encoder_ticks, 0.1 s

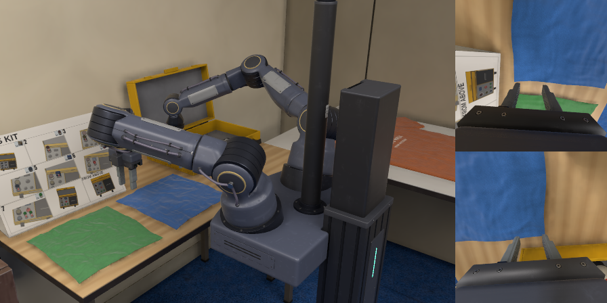R joints 11 69 36 68 -60 68 -52, 595 -118 69, 0 0 -100, 100 1 0, 46. L joints 19 70 50 73 -71 75 -46, 579 126 82, -1 0 -100, -100 -1 1, 46. Torso joints 527. Base. Camera -553 1018 778, 58 -72 -38, -78 -62 0
2175,2831,2462,2817,1363,2818,1459,46,2259,2847,2614,2877,1240,2897,1530,46,527,0,0,2048

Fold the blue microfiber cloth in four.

2174,2854,2453,2798,1356,2805,1452,46,2247,2887,2594,2826,1227,2876,1509,46,527,0,0,2048
